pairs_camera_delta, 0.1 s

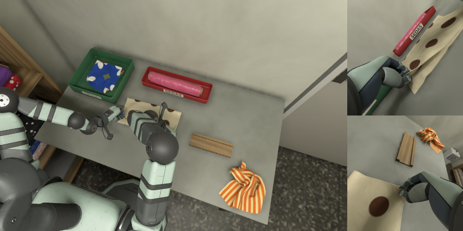R -17 79 987, -2 6 100, 74 67 -3, 0, tips 13 37 102, 18 45 105, 3 45 104, -11 42 102. L -258 6 1021, 21 22 95, -49 87 -9, 0, tips 13 -35 103, 18 -47 105, 3 -48 104, -10 -43 102. Base. Camera 957, -1 -41 -91

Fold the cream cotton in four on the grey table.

R: position x=+0 y=+1 z=+0 thumb thumb_x=+1 thumb_y=+7 thumb_z=-3 index index_x=-1 index_y=-6 index_z=-2 middle middle_x=+0 middle_y=-1 middle_z=-1 ring ring_x=+0 ring_y=+1 ring_z=+0 | L: position x=+0 y=+1 z=+0 rotation rx=-0.1 ry=+0.0 rz=+0.0 thumb thumb_x=+1 thumb_y=-8 thumb_z=-3 index index_x=-1 index_y=+7 index_z=-3 middle middle_x=+0 middle_y=+3 middle_z=-1 ring ring_x=+0 ring_y=+0 ring_z=+0 | base forward=+0 left=+0 turn_left=+0.0
